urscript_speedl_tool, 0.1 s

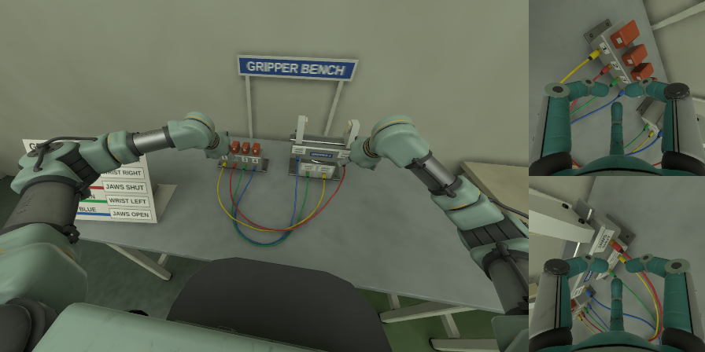R 311 415 474, 10 80 60, -12 61 -79, 27, tips 0 -21 133, 19 11 133, -19 11 133. L -149 441 545, 11 79 61, 14 -62 77, 26, tips 0 21 132, 18 -10 133, -18 -10 133. Base. Camera 613, 0 73 69, 100 0 0

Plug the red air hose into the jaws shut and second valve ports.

speedl(in_tool([0.081, 0.086, -0.130, 0.00, 0.00, 0.00]), a=5) # right
rq_move(207) # right
set_thumb([0.000, 0.000, 0.000]) # right
set_index([0.000, 0.000, 0.000]) # right
set_middle([0.000, 0.000, 0.000]) # right
speedl(in_tool([0.058, -0.061, -0.160, -0.01, 0.01, -0.05]), a=5) # left
rq_move(208) # left
set_thumb([0.000, 0.000, 0.000]) # left
set_index([0.000, 0.000, 0.000]) # left
set_middle([0.000, 0.000, 0.000]) # left
set_base([0.000, 0.000, 0.00])
